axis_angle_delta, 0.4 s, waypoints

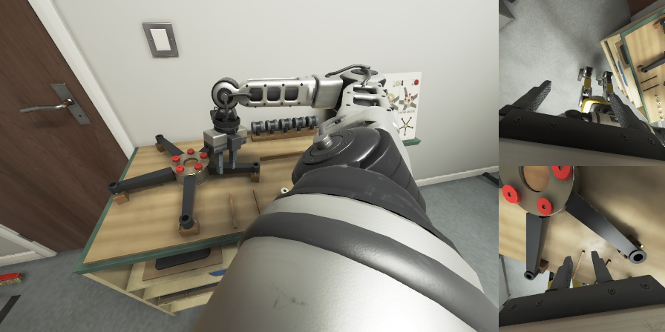R 329 -360 111, 1 16 -99, -29 -95 -15, 35. L 295 235 485, 0 0 -100, 0 -100 0, 110. Base. Head -60 42. Camera 82 -73 449, 37 -64 -67, -87 -50 0

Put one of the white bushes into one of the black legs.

right position: -6.6 -2.4 -0.6; rotation: 0.08 -0.20 0.98 45.4
left position: 0.0 0.0 0.0
base: 0.0 0.0 0.0
head: 0.1 0.0
